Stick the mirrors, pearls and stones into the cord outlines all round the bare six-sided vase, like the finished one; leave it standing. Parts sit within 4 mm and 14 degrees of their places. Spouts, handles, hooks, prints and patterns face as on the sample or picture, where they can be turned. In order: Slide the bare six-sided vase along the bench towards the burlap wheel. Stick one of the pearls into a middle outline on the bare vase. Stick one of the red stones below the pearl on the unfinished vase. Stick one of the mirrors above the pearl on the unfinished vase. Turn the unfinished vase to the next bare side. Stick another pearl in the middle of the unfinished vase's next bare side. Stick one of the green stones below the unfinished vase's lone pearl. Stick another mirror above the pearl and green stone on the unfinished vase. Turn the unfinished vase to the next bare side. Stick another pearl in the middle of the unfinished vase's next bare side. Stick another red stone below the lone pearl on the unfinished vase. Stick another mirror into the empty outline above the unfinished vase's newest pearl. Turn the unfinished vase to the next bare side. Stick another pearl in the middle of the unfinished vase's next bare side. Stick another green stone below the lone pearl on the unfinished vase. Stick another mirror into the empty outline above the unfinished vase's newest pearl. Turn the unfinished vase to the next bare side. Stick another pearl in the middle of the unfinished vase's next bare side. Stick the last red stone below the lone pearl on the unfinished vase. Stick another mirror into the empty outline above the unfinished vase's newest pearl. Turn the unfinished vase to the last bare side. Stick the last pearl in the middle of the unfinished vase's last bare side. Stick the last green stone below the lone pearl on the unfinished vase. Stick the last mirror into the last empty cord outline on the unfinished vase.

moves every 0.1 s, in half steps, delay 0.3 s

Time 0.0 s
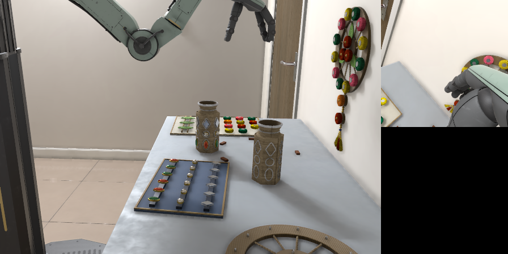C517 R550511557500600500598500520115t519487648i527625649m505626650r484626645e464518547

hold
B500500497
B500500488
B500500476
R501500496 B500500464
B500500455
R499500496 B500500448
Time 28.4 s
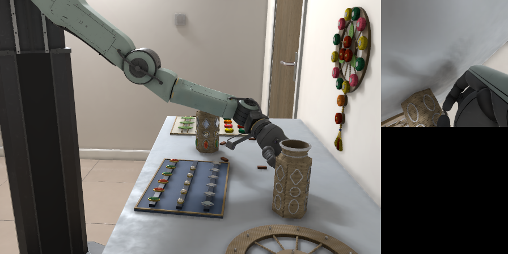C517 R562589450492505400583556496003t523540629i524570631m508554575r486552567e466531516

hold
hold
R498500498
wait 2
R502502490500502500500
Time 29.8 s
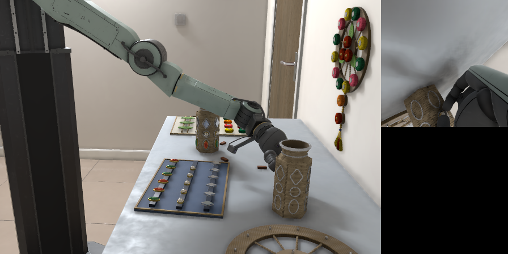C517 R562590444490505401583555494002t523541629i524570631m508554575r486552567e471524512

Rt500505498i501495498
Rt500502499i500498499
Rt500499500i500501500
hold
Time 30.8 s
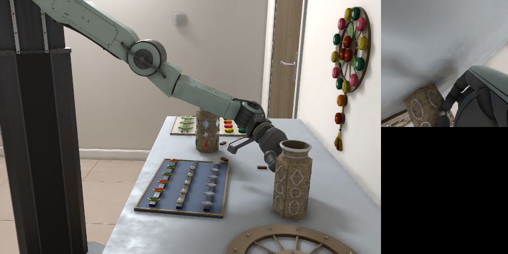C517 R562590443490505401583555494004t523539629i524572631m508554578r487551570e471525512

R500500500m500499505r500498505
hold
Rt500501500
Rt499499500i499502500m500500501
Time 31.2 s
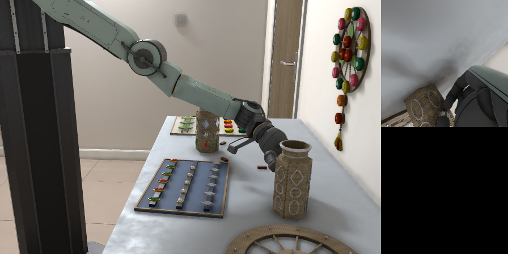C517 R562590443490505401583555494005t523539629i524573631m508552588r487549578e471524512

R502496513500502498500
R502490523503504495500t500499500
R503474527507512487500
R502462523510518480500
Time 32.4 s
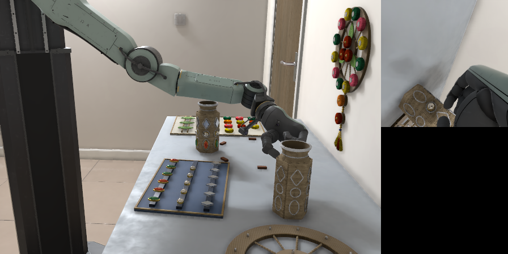C517 R558581455468530410593526475006t522538629i524575631m508552590r487548580e465532518

R453506531513522476500
R456506528511522476500
R458506526511524476500
R458506524511524476500
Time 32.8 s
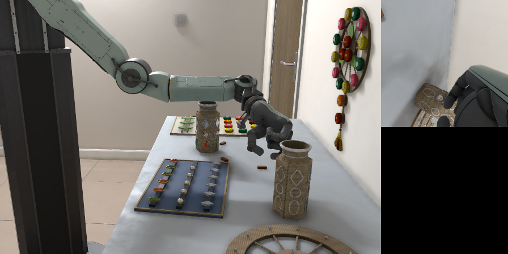C517 R548582462461546420592511461006t522538629i524575631m508552590r487548580e457542521

R458506524513524474500
R458508524513524474500
R458506524511522476500
R456508526511522476500
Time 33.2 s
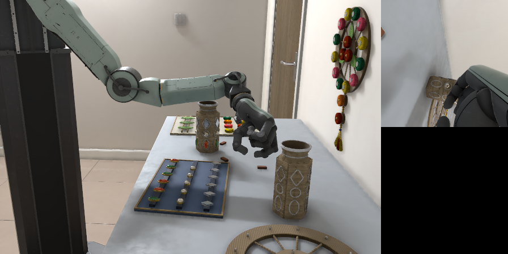C517 R537584469459564434583496444006t522538629i524575631m508552590r487548580e449548523

R456508526513524474500
R456508524513524474500
R456508524513524476500
R456508524513524476500
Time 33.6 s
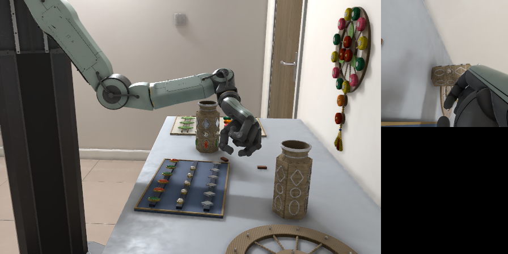C517 R529586475463576446572487432006t522538629i524575631m508552590r487548580e441554524

R456506526513522474500
R456508526513522474500
R454508526513524476500
R455508524513524476500
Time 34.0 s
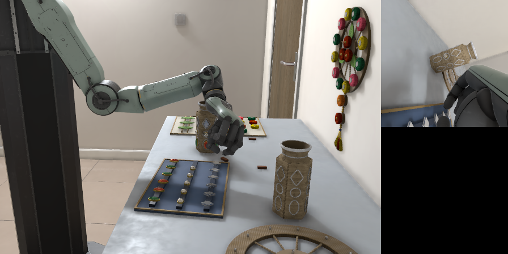C517 R520588481471587460556481419006t522538629i524575631m508552590r487548580e431559525

R456510524513522474500
R456510526513522474500
R454510526513522476500
R454510526513522476500
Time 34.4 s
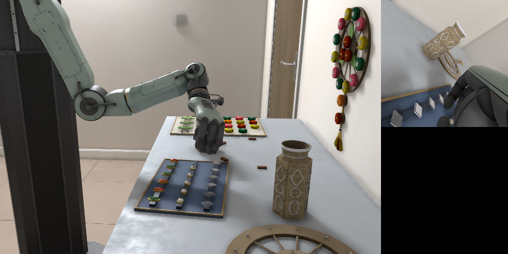C517 R511591487485595473537481409006t522538629i524575631m508552590r487548580e421563525

R454510526513524474500
R454510526513524474500
R454510526513522476500
R454510527513522476500
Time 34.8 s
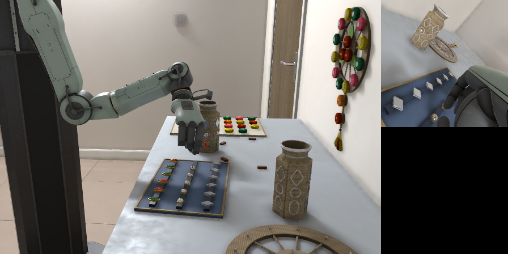C517 R501593494501599485517485403006t522538629i524575631m508552590r487548580e409566525

R454510526513522474500
R454512526513522474500
R459512522511520478500
R467510520509516484500
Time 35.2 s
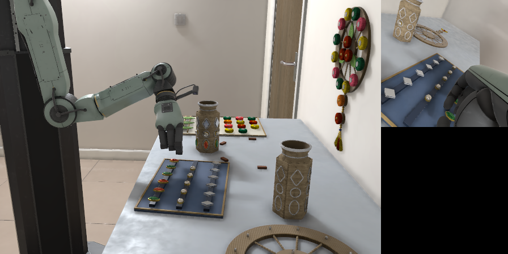C517 R490596501521597493495494400006t522538629i524575631m508552590r487548580e396568525

R481504513506510491500
R495502503503502496500
hold
R500500500
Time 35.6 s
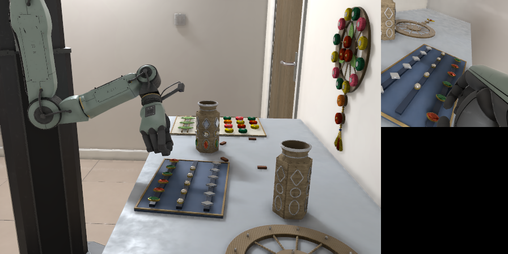C517 R485597504531595496485501401006t522538629i524575631m508552590r487548580e387569523

R502500500
R511504496
R522510490
R525518489
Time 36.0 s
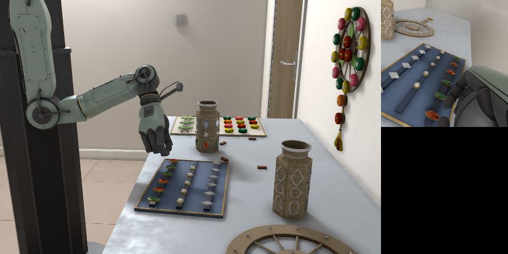C517 R485597504532595496485501401006t522538629i524575631m508552590r487548580e386569523

R518524491
R509520496
R502516498
R500510500
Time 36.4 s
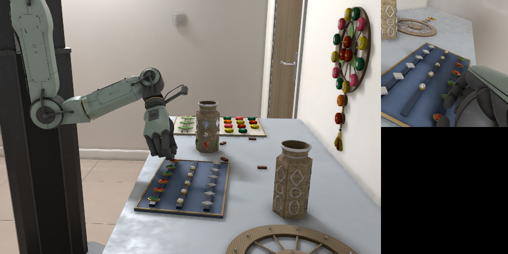C517 R490601502531595497485501401006t522538629i524575631m508552590r487548580e390569524

hold
hold
Rt500502500i500499500
Rt500505500i501495500
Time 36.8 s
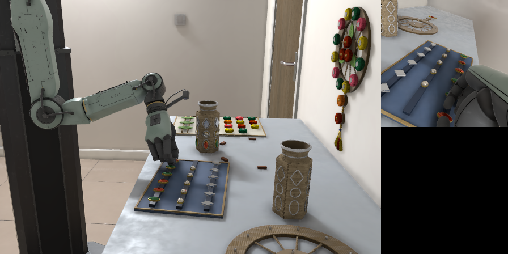C517 R490603502532595496486501401006t522538629i524575631m508552590r487548580e389569524

hold
Rt500499500i501495500
Ri500495500
Ri500495500
Rt500501499i500499499
Rt500504499i500498498m500500498r500500499
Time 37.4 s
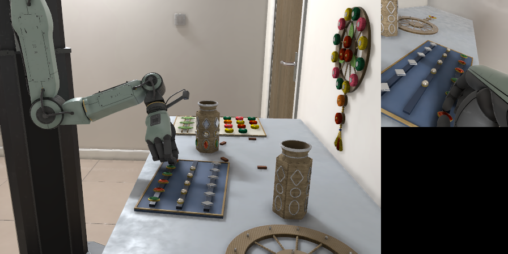C517 R490603502532595496486501401002t522540629i525569631m508552590r487548580e389569524

Rt501506498i501496497m500499496r500500496
Ri501495497
Rt500507497i501494497m500500496r500500496
Rt500507497m500500496r500500497
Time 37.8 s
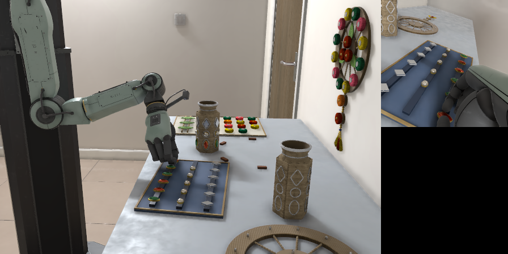C517 R490603502532595496485501401002t522540629i524568631m508552588r487548579e389569524

Rm500500496r500500497
Rm500500496r500501497
hold
R500500500502500500500t501507497m500500496r500501497
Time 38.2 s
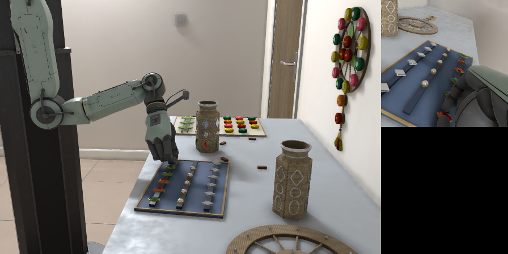C517 R490603502532595496486501401001t522540629i524568631m508552583r487548574e389569524

R500498498511500498500
R500496498519500498500m500501497r500501497
R498490498517500497500
R500484498508500500500
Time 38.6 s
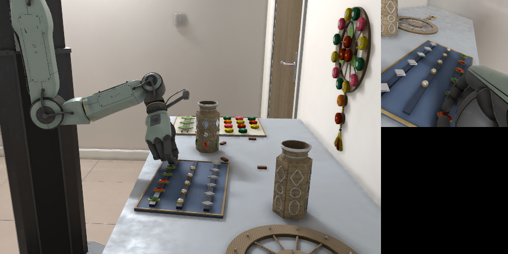C517 R490603502532595498486503401001t522540629i524568631m508552578r487549570e389569524

R505474497496492507500m500501499r500502499
R511466494489484514500
R525470487484480519500
R540478475480478520500
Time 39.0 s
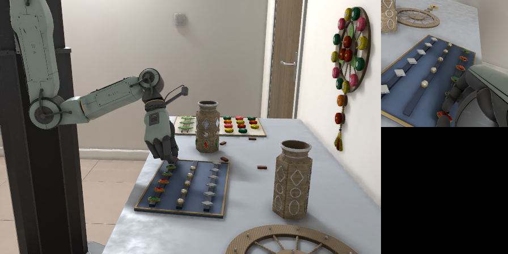C517 R490600502532594507486512402002t522540629i524568631m508553576r487550568e391569524

R545486468479478522500
R547490467482476521500
R547492467482476521500
R547492467480478520500
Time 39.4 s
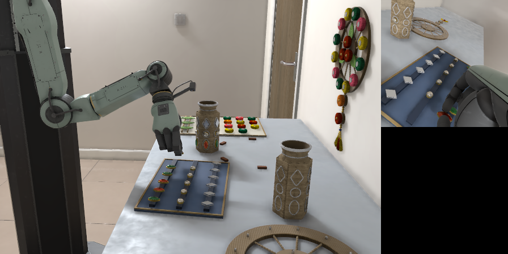C517 R496595498518598498501498400002t522540629i524568631m508554576r487552567e402568524

R547492467480478520500
R547492467480476518500
R545492466480476518500
R545492468480478518500
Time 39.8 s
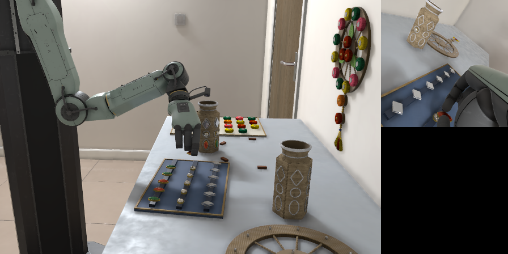C517 R507593489500599484523485404002t522540629i524568631m508554576r487552567e414565524

R547492469480478518500
R547494469480476520500
R545496468482476521500
R545494468482476519500
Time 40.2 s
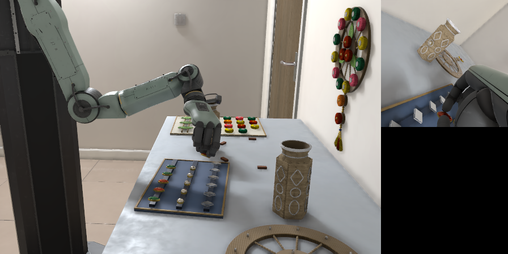C517 R517591481489594469542476413002t522540629i524568631m508554576r487552567e423562524

R545494466480476518500
R545496468480476518500
R545494468480476518500
R545494468482476519500
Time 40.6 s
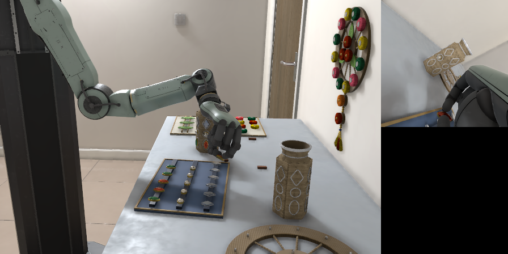C517 R526589474482587455559473424002t522540629i524568631m508554576r487552567e431559522

R545498468482476521500
R545500468480476518500
R545504468480476518500
R545508470482476519500
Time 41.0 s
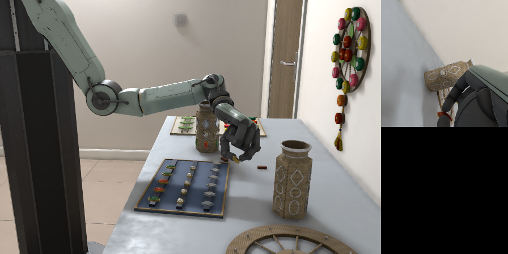C517 R536588466478576439575474440002t522540629i524568631m508554576r487552567e438555521

R544512474482476519500
R542516476482476519500
R542520476482476519500
R541522478482474521500
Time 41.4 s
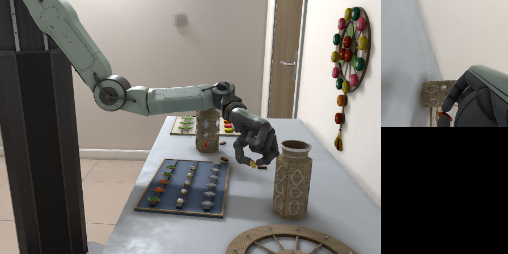C517 R546588458478562425588480457002t522540629i524568631m508554576r487552567e445551518

R539528479482474521500
R538532481482476519500
R533530486485480515500
R529526489487484512500
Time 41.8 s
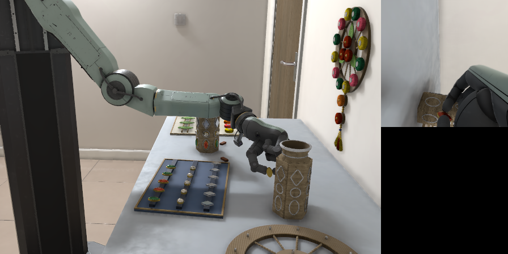C517 R555591452484547413597491477002t522540629i524568631m508554575r487552567e451546516

R516516493495490507500
R505506497500494502500
hold
R500500502500500500500
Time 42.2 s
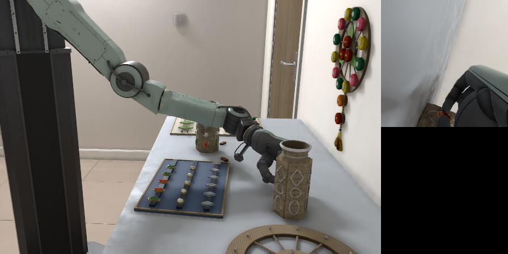C517 R562597449491535407600501490002t522540629i524568631m508554575r487552567e459539514

hold
hold
R498510489501500504500
R498516481500500508500
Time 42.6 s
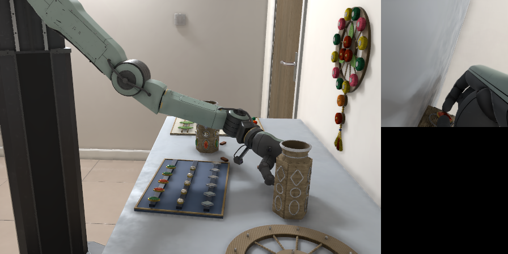C517 R563597449492535407600501491002t522540629i524568631m508554575r487552567e458539514

R498512477
R500504482
R501502486
R500498490
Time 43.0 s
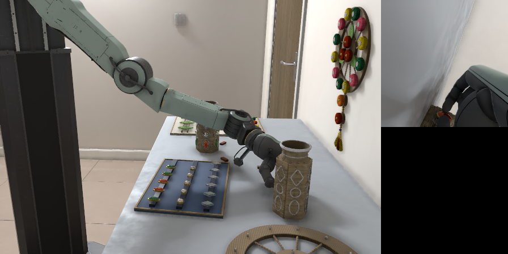C517 R562599446490535407600504491002t522540629i524568631m508554575r487552567e461536512

R499498494
hold
R500500498
R500500498t500506497i501496498
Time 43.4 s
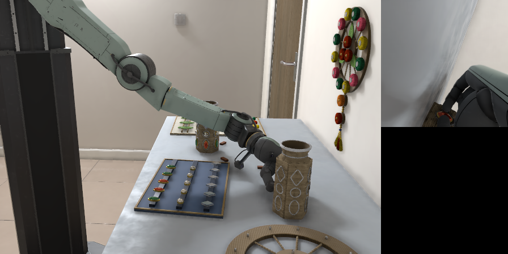C517 R562599443490535407600504491002t522540629i524568631m508554575r487552567e462535511

Rt500502499i500498499
Rt500499500i500501500
hold
Rt500498500
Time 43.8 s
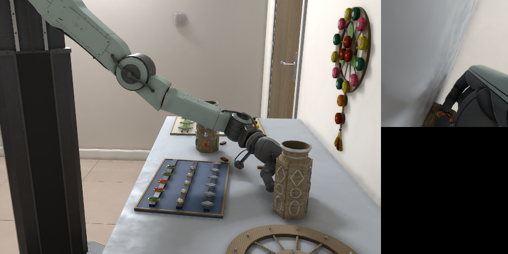C517 R562599443490535407600504491002t522540629i524568631m508554575r487552567e462535510

Rt500498500i500502500
Rt500497500i500503500
Rt500499500i499504500m500499503r500499503
Rt500501500m500498508r500498506
Rt500502500m500498509r500499506
Rm500500507r500499506
Rt500501500m500501506r500499506
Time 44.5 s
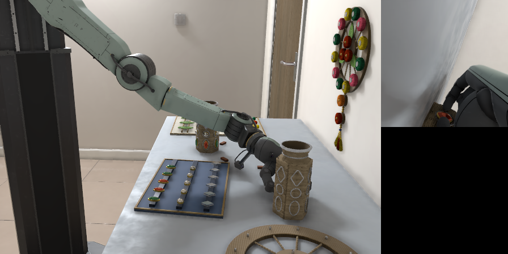C517 R562599443490535407600504491007t522537629i524573631m508553577r487551569e462535510

Rm500500503r500498505
R498500502t500499500i500501500m500500503
R495498513504502499500
R491498525507504495500r500500501
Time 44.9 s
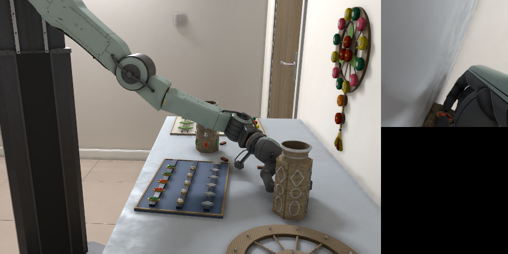C517 R562599443490535407600504491005t522539629i524574631m508552587r487549577e462535510

R478494526512510490500
R467492524517514487500
R462490525522516484500
R458490526524520482500
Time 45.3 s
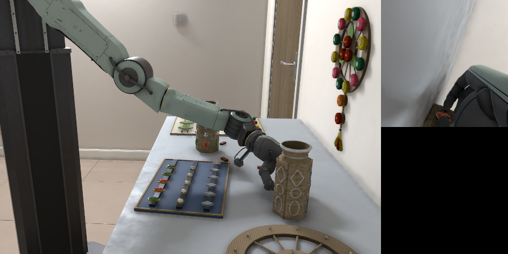C517 R561599447489539409599502489006t522538629i524575631m508552589r487548579e457541513

R456490526524520482500
R456492526526520483500
R456492526526522483500
R456490526524522482500
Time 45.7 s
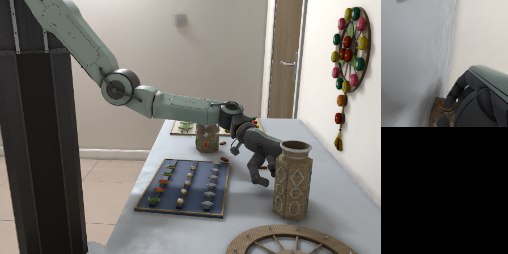C517 R552598453484556419597493476006t522538629i524575631m508552589r487548580e446550516

R456492526524520482500
R458492528526520483500
R462494529526522483500
R464494529526522483500
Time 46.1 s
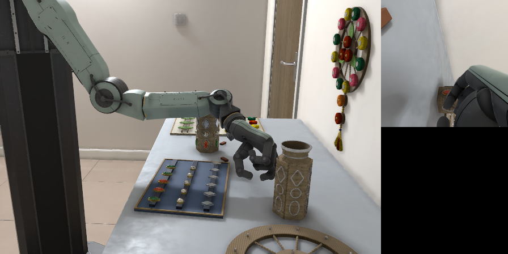C517 R542597459482573434590486460006t522538629i524575631m508552589r487548580e437556517

R463496531526522483500
R465496534524522482500
R466498536524520484500
R468500537525520485500
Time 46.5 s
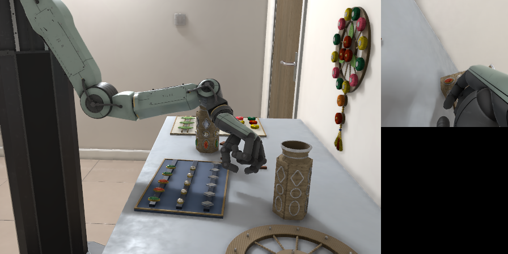C517 R533596467485587453581483443006t522538629i524575631m508552589r487548580e429560519

R470502539526520483500
R471502541526522483500
R473500542526522483500
R473502542526520483500
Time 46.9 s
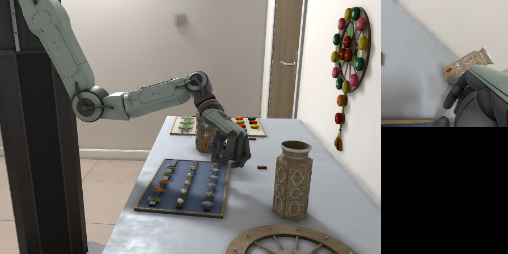C517 R526596476492596472569485429006t522538629i524575631m508552589r487548580e422562520

R475504544526520483500
R475504544526520483500
R476504540524518484500
R479504535521514486500
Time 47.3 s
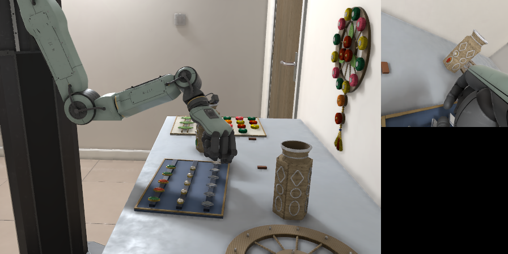C517 R521596487503600492555492417006t522538629i524575631m508552589r487548580e415565521

R486502522514510491500
R494500509
hold
hold
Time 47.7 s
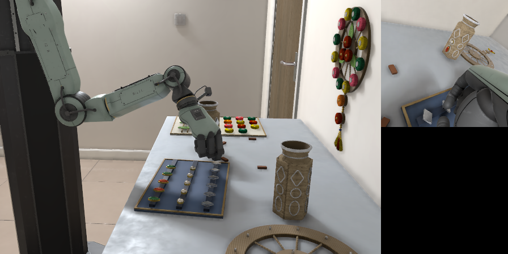C517 R516597496515599507543500410006t522538629i524575631m508552589r487548580e408567522

R502500498
R512504500
R524510505
R525518505
